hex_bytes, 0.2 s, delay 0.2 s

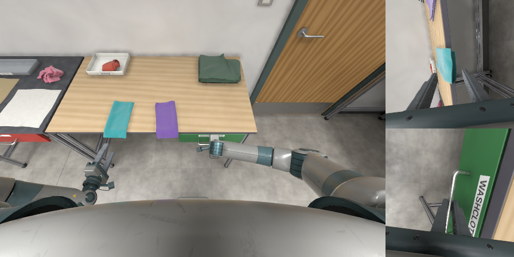R 116 904 407, 0 88 47, 0 -47 88, 12. L -446 782 318, 0 29 96, 3 96 -28, 62. Base. Head 0 60. Camera 1609, 0 87 50, 100 0 0

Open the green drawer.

800800800800800800F487F780480680F7FE81083D800800800800800
